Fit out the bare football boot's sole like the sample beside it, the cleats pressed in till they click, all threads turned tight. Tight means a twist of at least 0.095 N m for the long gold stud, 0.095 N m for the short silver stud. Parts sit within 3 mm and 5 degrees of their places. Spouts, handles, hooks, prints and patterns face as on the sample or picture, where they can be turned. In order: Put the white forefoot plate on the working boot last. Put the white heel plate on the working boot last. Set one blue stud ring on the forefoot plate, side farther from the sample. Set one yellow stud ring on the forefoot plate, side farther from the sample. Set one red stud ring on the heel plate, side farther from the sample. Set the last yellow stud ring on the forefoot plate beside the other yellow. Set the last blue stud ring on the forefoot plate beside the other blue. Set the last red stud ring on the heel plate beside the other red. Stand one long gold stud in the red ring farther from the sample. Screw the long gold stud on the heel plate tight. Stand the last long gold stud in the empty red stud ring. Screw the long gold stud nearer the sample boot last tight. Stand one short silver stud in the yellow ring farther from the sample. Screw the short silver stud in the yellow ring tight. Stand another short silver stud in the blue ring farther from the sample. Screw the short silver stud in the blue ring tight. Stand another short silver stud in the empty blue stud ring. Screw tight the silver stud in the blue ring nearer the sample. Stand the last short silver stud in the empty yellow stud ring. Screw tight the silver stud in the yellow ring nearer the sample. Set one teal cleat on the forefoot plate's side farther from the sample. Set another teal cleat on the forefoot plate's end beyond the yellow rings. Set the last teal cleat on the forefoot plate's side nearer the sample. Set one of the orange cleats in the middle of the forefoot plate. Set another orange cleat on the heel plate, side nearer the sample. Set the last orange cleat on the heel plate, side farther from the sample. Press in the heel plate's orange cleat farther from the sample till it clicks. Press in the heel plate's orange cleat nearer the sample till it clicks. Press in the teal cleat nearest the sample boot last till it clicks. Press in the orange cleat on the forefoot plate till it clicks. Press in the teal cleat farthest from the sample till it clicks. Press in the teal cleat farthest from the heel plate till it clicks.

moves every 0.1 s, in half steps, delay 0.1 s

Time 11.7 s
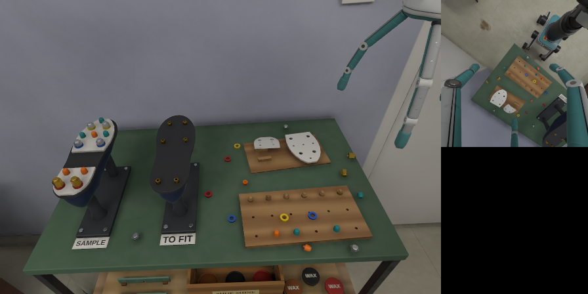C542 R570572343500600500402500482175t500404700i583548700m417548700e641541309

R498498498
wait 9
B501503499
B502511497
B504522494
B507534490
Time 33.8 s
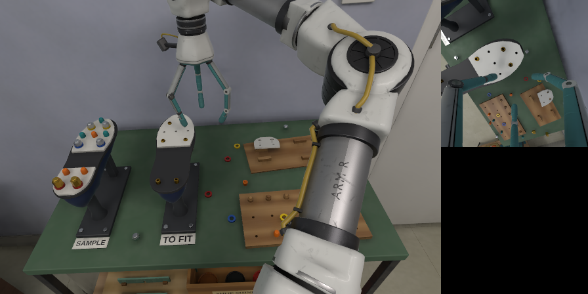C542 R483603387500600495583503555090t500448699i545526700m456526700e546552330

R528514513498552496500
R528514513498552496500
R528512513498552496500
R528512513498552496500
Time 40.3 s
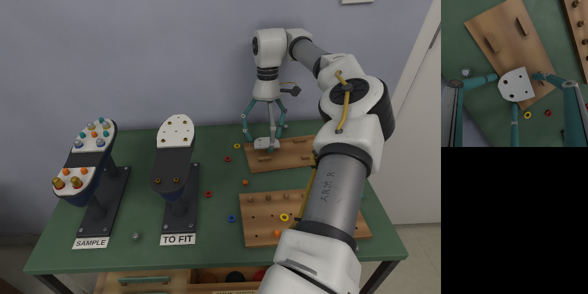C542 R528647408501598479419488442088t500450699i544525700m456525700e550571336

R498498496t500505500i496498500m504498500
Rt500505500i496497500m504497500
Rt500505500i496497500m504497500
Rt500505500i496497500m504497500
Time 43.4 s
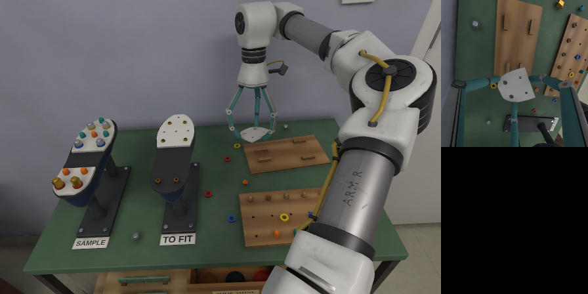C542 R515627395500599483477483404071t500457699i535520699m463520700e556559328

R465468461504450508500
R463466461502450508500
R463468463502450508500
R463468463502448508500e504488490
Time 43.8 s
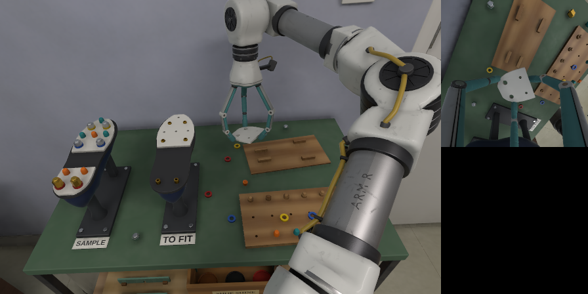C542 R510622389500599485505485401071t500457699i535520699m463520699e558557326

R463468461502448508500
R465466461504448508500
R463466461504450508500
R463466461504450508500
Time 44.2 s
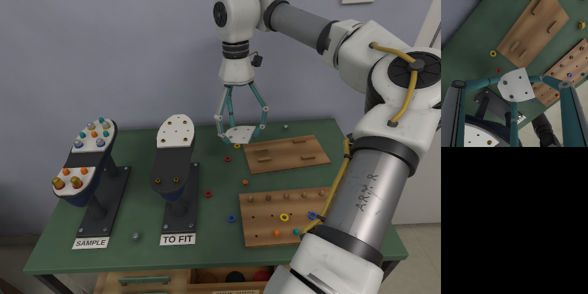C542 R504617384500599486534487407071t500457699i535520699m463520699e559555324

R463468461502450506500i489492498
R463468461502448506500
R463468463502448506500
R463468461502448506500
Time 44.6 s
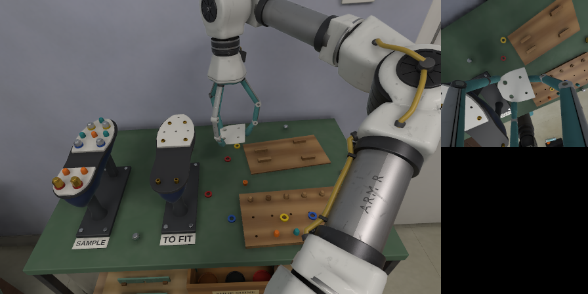C542 R499613378500599488559490420071t500457699i536520699m463520699e560554323

R465468461502450506500
R463468461504448506500e496488496
R463466461504448506500e496488496
R463466461504448504500
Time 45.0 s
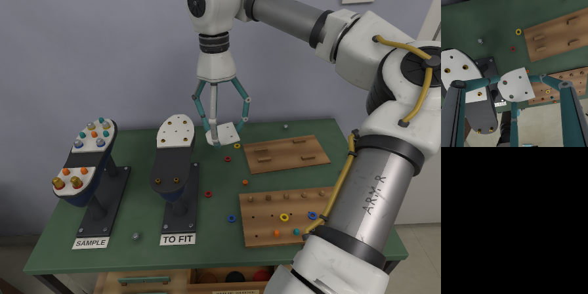C542 R493608372500599490579494440071t500457699i536520699m463520699e559552322

R463468461502450504500
R463472463502450504500
R463474461502448504500
R461474459504448504500
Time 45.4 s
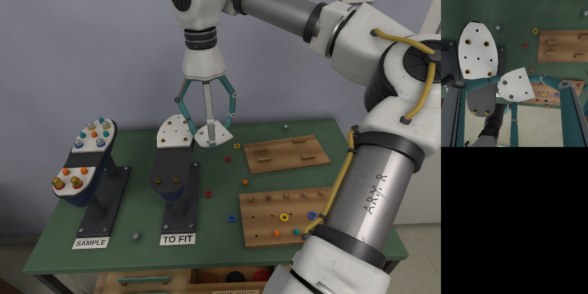C542 R488603367500600491593497464071t500457699i536520699m463520699e558550322

R459476459504448504500
R459478459504448504500
R459482457502448502500i490493499m514490497e490494504
R459486457502448502500
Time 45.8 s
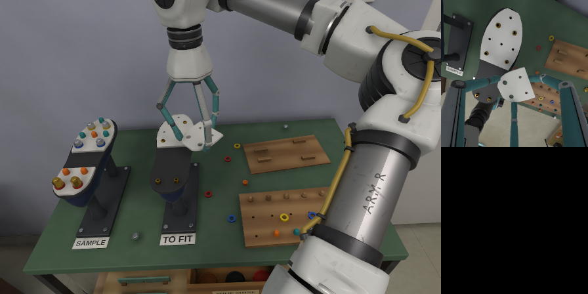C542 R482600361500600494600499492071t500457699i536520699m463520699e556549322

R460490455502448502500
R458494454502450502500
R457500456502450502500
R457504456504450502500
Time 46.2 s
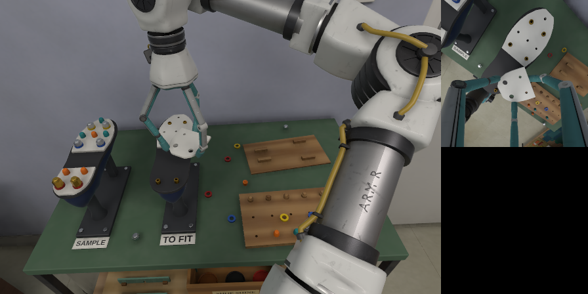C542 R475599354501600495598500521071t500457699i536520699m464521699e554548323

R459508457504448502500
R459512457504448502500e488506512
R461516459502450502500e488506512
R465522463502454502500
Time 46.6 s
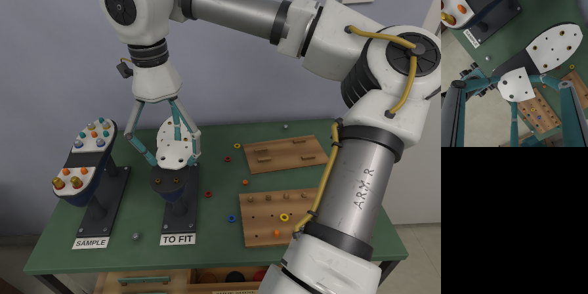C542 R469600348501600498588500548071t500457699i536520699m464521699e552549325

R473530471502464502500
R481536479500476502500
R488528488500486500500
R494516494500494500500
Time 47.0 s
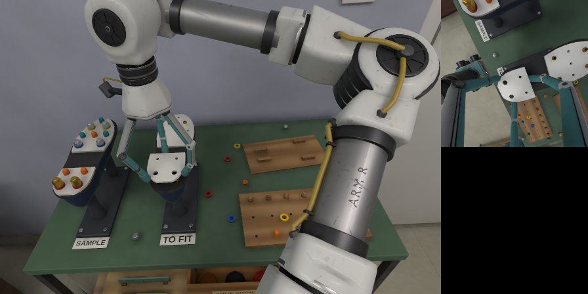C542 R465605343500600499577501564071t500457699i536520699m464521699e550550327

hold
hold
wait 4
R498496500
Rm513489497
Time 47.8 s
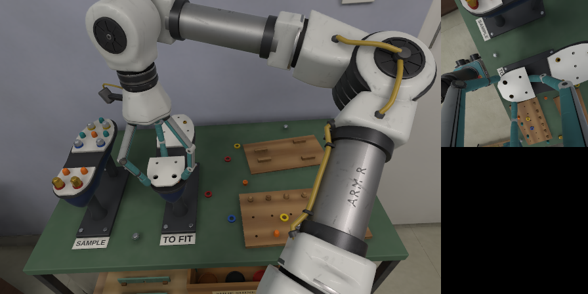C542 R465607343500600499576501565071t500457699i536520699m464521699e550551328

hold
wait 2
R500498496
R500500496502500498500
R500500494
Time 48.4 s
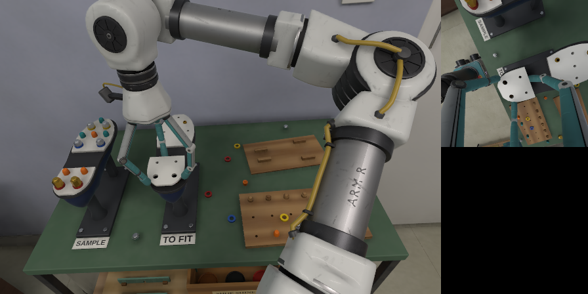C542 R465607343500600499576501565071t500457699i536520699m464520699e550551328

R500500496
R500504496
R500508498
R498512498
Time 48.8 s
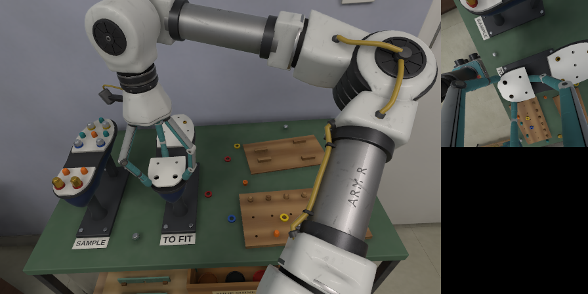C542 R465607343501600500576499565071t500457699i536520699m464520699e550551327

R498512498
hold
hold
R498498498
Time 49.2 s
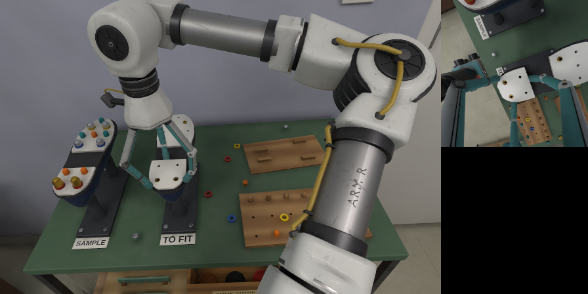C542 R465609343501600500576499565071t500457699i536520699m463520699e550552328

hold
Ri491494498
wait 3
Rt500509499i493495499m510492498
Rt500503500i498498500m503497500
Rt500499500i501500500m499500500
Rt500499500i501501500m499501500
Rt500498500i501501500m499501500
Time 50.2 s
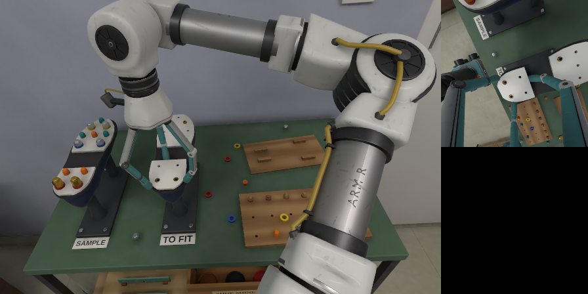C542 R465609343501600499576499565075t500455699i537521699m462521700e550552328

Rt500498500i502501500m498501500
Rt500495500i506503500m495503500
Rt500494500i510506500m493504500
Ri507504500
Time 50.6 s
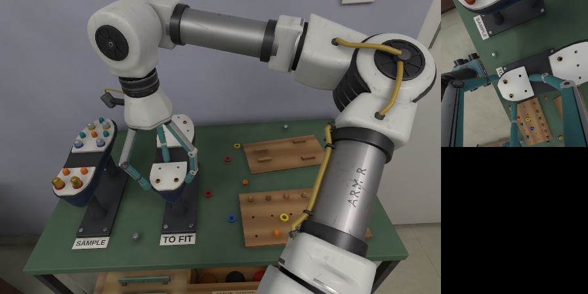C542 R465609343501600499576499565084t500451699i541523699m458523700e550552328

Ri502502500m498502500
R496496498
R496490498
R496480498
R498470498
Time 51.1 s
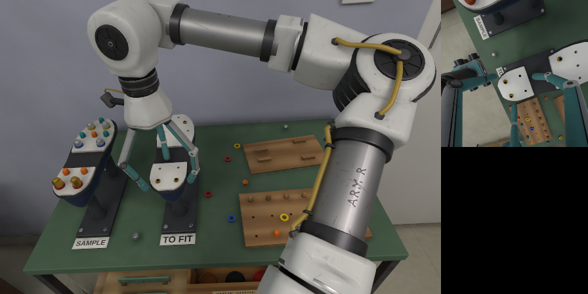C542 R465609343501600499576499565092t500448699i546526699m455526700e550552328

R498464496
R498472498
R498482498
hold
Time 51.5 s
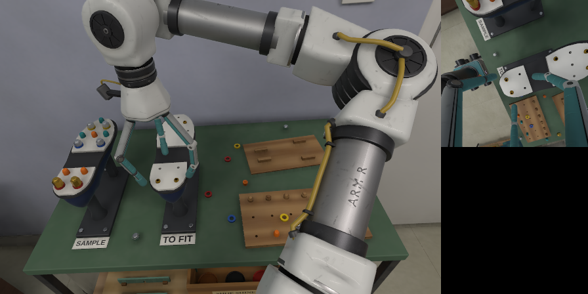C542 R465604343501600499576500565092t500448699i546526699m455526700e550550327

hold
hold
R502478496500502500500t500503500i497499500m503499500
R510460496500504500500t500509500i493496500m507496500
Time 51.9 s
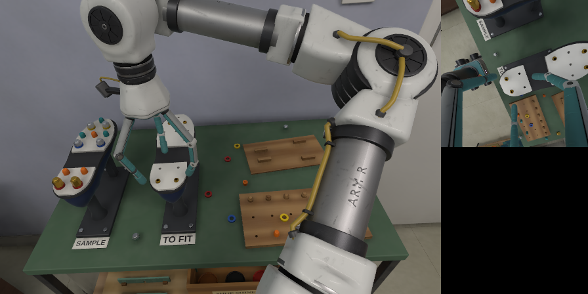C542 R465603343501600499576499565092t500448699i545526699m455526700e549550327

R532452495500510500500t500512500i490494500m510494500
R554462494500514500500t500512500i490494500m510494500e547500470
R572486493500518500500t500512500i490494500m511494500e565514464
R578510493500520500500t500512500i490494500m511494500e573522461
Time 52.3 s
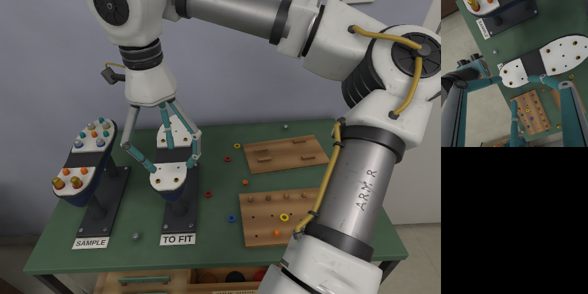C542 R471597343501600499579500561064t500463699i534520699m466519700e552548325

R574534493500522500500t500512500i490494500m511494500
R564550492500522500500t500511500i490494500m511494500
R554564492500520500500t500504500i491495500m505497500
R548570494500520498500t500503500i496498500m504498500
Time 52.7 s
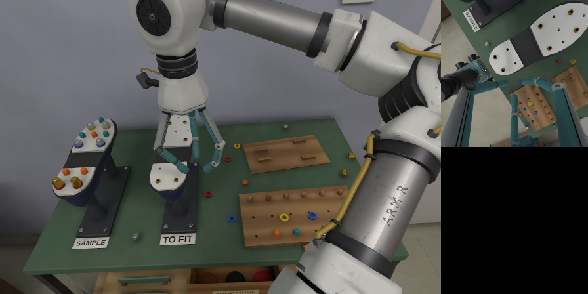C542 R483602342500600499586500551033t500478699i521512699m480511700e563552319

R542574495500520498500t500503499i497498499m504497499
R538576495500522500500t500513496i487493495m516491494
R534578495500522500500t500502499i496498499m504498498e543544477
R532580495502522500500t500496502i503502502m495503502e543540475
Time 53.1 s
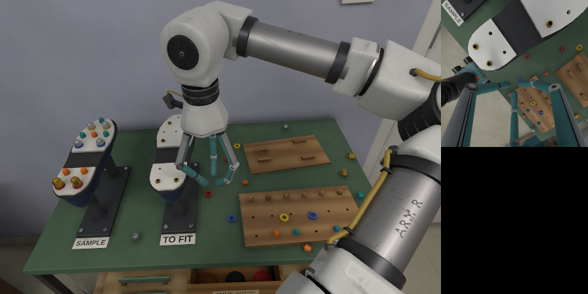C542 R490615341500600499591500541011t500487697i511506696m491505696e571559316

R530580495502520500500e539540475
R526582495502520500500e535542479
R524584497500520500500
R518584497500520500500
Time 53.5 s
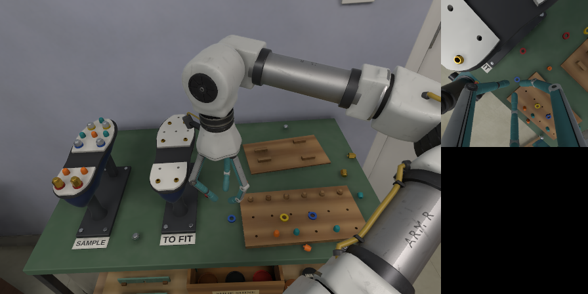C542 R495628341500600500595500530027t500480700i517510699m483510699e577565312

R514584496500520500500
R508582496500516500500
R504574496500512500500
R500562498e508524498
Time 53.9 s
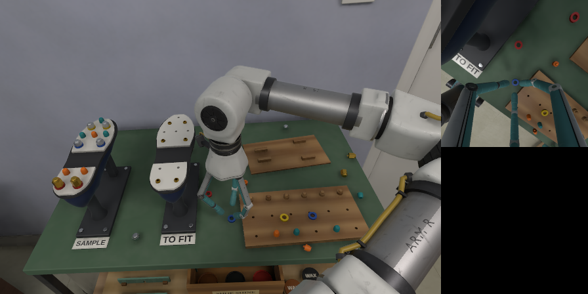C542 R497642340500600499598500520027t500480700i517510699m483510700e580572311

R498540498
hold
hold
R498500498
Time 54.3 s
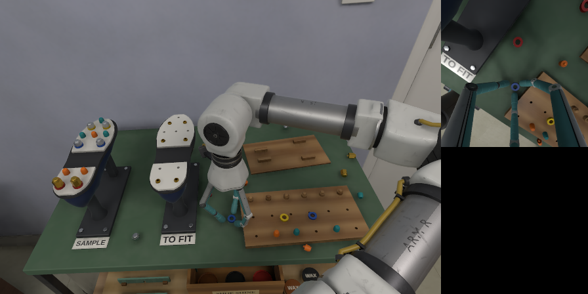C542 R498648340500600500598500518027t500480700i517510699m483510699e581574311

hold
Ri501500500
hold
R498498498
R500498500
R502498500
R502498502
R502500500
R500500500
